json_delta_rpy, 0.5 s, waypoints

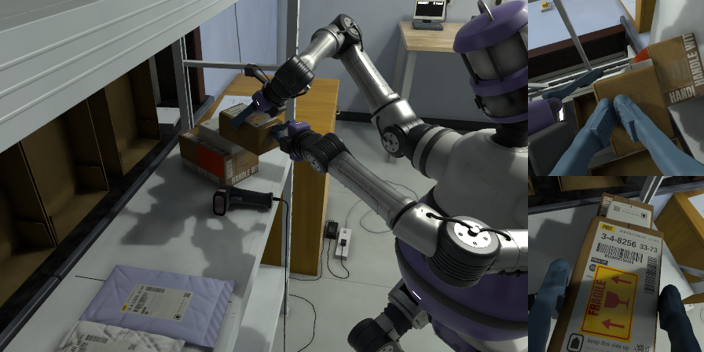R 395 -491 232, 15 -70 -70, -98 -21 -1, 95. L 367 -402 216, -9 -98 -18, 1 18 -98, 0. Camera 910 374 676, -46 -71 -53, -84 54 -1

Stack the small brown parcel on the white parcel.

{"right": {"position": {"x": 1.6, "y": -14.1, "z": -1.2}, "rotation": {"roll": 0.4, "pitch": 0.4, "yaw": 0.0}, "grip": 0.91}, "left": {"position": {"x": 1.2, "y": 11.3, "z": 0.0}, "rotation": {"roll": -0.2, "pitch": 0.0, "yaw": 0.0}}}
